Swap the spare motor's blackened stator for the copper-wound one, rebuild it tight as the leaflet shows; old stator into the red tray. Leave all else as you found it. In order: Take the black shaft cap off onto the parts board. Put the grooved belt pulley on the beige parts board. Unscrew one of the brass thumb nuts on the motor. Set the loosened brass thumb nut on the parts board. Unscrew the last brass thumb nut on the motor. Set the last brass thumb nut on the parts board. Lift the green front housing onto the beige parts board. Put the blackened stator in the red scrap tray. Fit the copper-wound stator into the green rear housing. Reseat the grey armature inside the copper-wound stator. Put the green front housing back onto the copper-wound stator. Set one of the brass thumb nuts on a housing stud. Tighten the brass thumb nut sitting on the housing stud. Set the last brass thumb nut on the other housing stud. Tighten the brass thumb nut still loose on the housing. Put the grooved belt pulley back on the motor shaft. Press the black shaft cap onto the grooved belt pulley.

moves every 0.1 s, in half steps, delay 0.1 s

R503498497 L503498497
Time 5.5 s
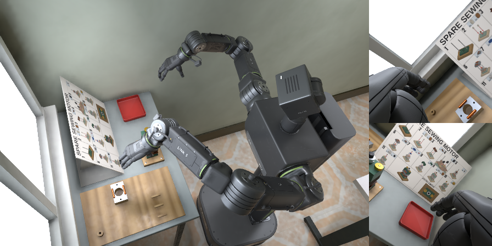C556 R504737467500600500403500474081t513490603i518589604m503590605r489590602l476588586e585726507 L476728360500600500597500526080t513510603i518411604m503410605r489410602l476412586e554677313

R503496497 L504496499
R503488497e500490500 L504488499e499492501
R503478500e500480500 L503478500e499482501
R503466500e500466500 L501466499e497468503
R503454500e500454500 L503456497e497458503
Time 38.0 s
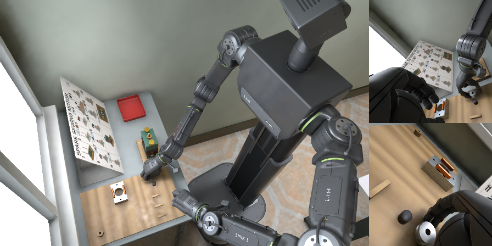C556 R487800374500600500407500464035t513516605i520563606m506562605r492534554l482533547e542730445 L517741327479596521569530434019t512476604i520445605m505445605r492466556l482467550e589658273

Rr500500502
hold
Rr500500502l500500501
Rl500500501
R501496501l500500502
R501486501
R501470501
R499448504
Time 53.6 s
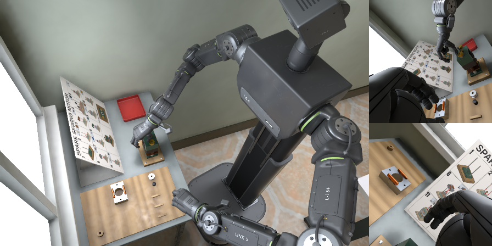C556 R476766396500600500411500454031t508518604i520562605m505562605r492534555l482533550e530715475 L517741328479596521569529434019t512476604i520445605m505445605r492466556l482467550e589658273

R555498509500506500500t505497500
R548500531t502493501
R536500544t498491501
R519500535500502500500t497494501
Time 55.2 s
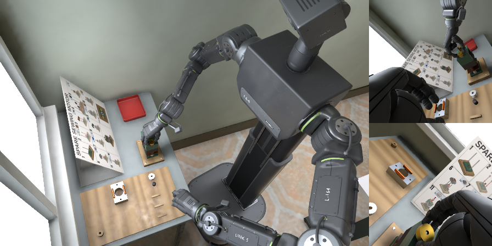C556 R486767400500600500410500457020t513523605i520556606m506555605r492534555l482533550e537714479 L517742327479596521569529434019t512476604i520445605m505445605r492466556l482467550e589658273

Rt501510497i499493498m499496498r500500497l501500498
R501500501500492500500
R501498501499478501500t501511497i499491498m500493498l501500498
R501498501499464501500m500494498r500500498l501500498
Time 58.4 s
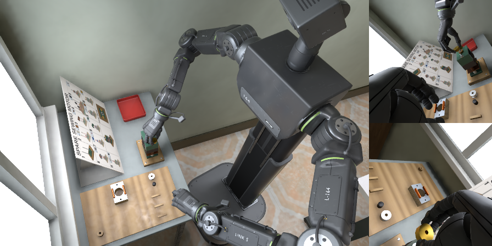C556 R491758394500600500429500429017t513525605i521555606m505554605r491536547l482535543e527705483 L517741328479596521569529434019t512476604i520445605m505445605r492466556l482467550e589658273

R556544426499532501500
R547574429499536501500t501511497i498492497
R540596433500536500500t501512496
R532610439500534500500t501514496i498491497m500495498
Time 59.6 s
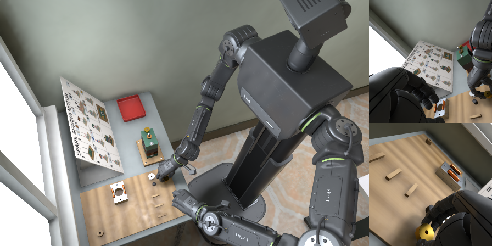C556 R503799371500600500407500464017t513525604i520554605m506554605r491536547l482535543e549731447 L517742327479596521569530434019t512476604i520445605m505445605r492466556l482467550e589658273

R500512503t500499500i500501500m500501500
Rt500499500
R501500501t500498500i500502500m500502500
Rt500498500i500502500m500503500
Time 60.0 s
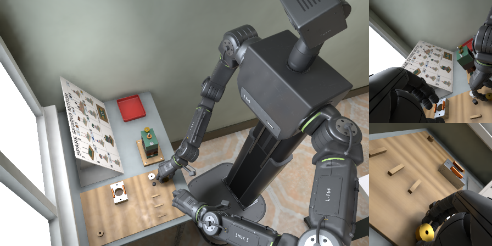C556 R503800371500600500407500464020t513523605i521556606m506555605r491536547l482535543e549731447 L517741327479596521569530434019t512476604i520445605m505445605r492466556l482467550e589658273

Rt500494500i500506500m500506500r500499501l500500501
hold
Rm500504501r500499505l500499503
Ri499501500l501498505
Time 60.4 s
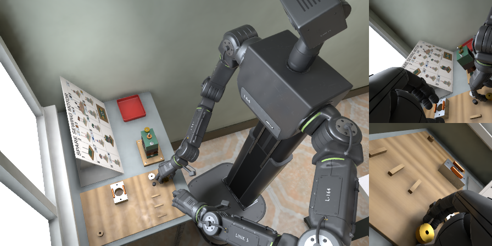C556 R503800371500600500407500464032t513517605i521562606m506561605r491535549l481535544e549731447 L517742327479596521569530434019t512476604i520445605m505445605r492466556l482467550e589658273

Rm500501500
Rr501498503l500500503
Rr500499503l500500501
Rl500500501
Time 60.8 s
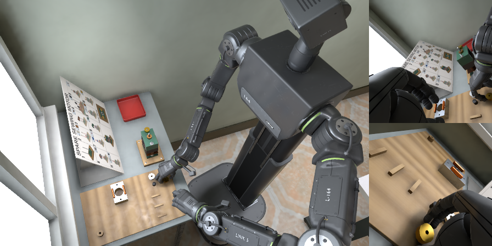C556 R503800371500600500407500464033t513516605i520562606m506562605r492533553l482533548e549731447 L517741327479596521569530434019t512476604i520445605m505445605r492466556l482467550e589658273

Rl500500501
Rr500500501
hold
Rl501500501
hold
R500500503
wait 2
R500482503
R500464503i500501500m500501500
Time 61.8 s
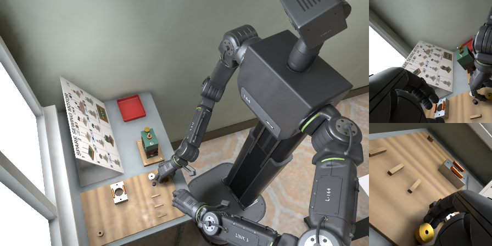C556 R503800371500600500407500464033t513516605i520562606m506562605r492533555l482533550e549731447 L517741327479596521569530434019t512476604i520445605m505445605r492466556l482467550e589658273

R499440510500502500500
R494422517500506500500
R489404531500512500500e493492538
R485392544501516501500e492488543
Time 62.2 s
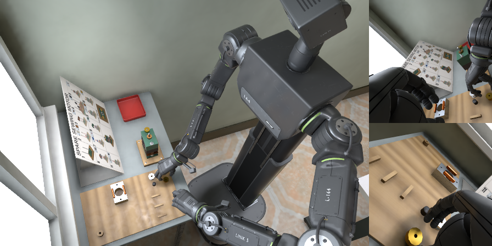C556 R502792372500600500406500465034t513516605i520563606m506563605r492533555l482533550e549730450 L517742327479596521569530434019t512476604i520445605m505445605r492466556l482467550e589658273

R482382552501518501500e490488544
R479380558500520500500e506492534
R475382562500520500500e533500518
R469390568500522500500e578512484
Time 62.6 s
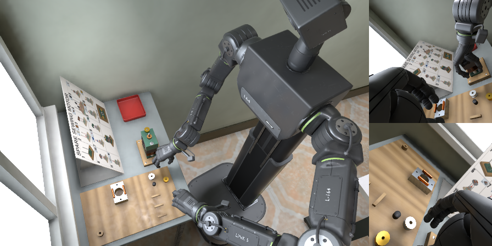C556 R499771381500600500403500475034t513516605i520563606m506563605r492533555l482533550e550728458 L517742327479596521569530434019t512476604i520445605m505445605r492466556l482467550e589658273

R461412582501522501500e594514467
R453438597503524500500e587510465
R443468609503524500500e551502488
R437490612503522500500
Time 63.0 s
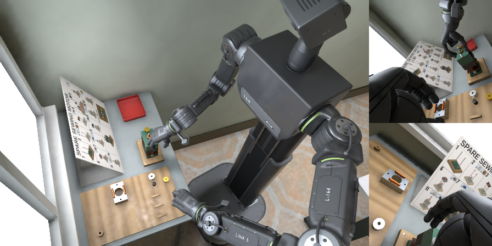C556 R494758391500600499401500486034t513516605i520563606m506563605r492533555l482533550e561730455 L517741327479596521569530434019t512476604i520445605m505445605r492466556l482467550e589658273

R439504605501520501500e502494521
R444508594501516501500e497494520
R457508573501514501500
R469504554501510501500
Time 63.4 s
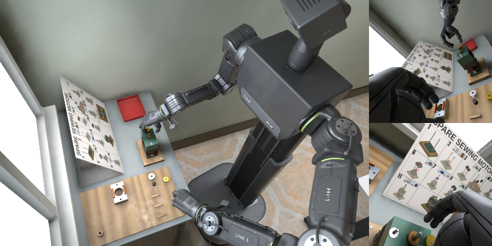C556 R484757408500600500400500497034t513516605i520563606m506563605r492533555l482533550e564729457 L517742327479596521569529434019t512476604i520445605m505445605r492466556l482467550e589658273

R483502531
hold
hold
hold
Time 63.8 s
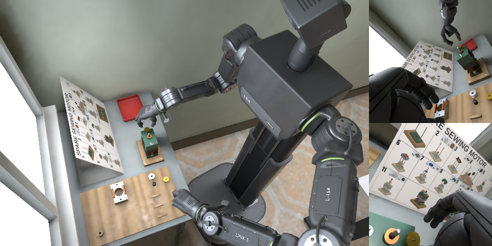C556 R480758415500600500400500501034t513516605i520563606m506563605r492533555l482533550e563728459 L517741327479596521569530434019t512476604i520445605m505445605r492466556l482467550e589658273

hold
hold
R501510501
R503524500
R503536500
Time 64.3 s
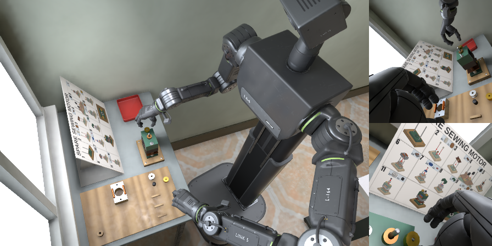C556 R480759415500600500400500501034t513516605i520563606m506563605r492533555l482533550e563728459 L517741327479596521569529434019t512476604i520445605m505445605r492466556l482467550e589658273

R503542500
R501538501
R501530501t500503500i500497500m500498500
R501518501t500505500i500491500m500492500
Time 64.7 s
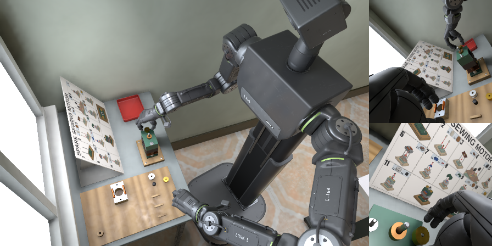C556 R480766415500600501400500501033t513517605i520562606m506562605r492533555l482533550e565729459 L517741327479596521569529434019t512476604i520445605m505445605r492466556l482467550e589658273

R501510501t500505500i500494500m500490500
Rt500505500i500494500m500495500
R503502500t500505500i500499500m500498500
Rt500504500m500501500
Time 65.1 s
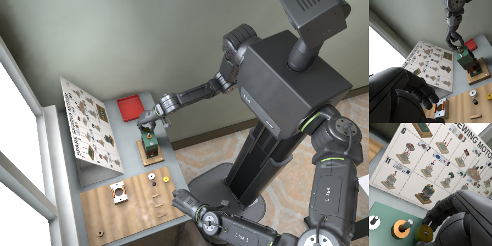C556 R479767415500600500400500501020t513523605i520556606m506556605r492533555l482533550e565729458 L517741327479596521569529434019t512476604i520445605m505445605r492466556l482467550e589658273

Rt500504499i500496499m500497499
Rt501513496i499490497m499492497r500501498l500500499
R501500501t502522492i498485496m499487495r500500497l500500498
Rt503524490i498485495m499486494
R501500501500494500500t503524490i498485495m500486495r500500498l501500498
R501500501500460500500r500500498l501500498
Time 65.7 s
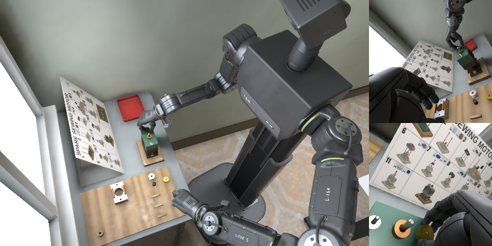C556 R480767415500600500400500501016t513525604i521554605m505554605r492533553l482533548e565729458 L517742327479596521569529434019t512476604i520445605m505445605r492466556l482467550e589658273

R501500501500422500500t503524490r500500498
R503500500500392500500r500500498l500500498
R503500500499378499500
R503500500499374499500t503522492i497488496m499488495r500500498l500500498
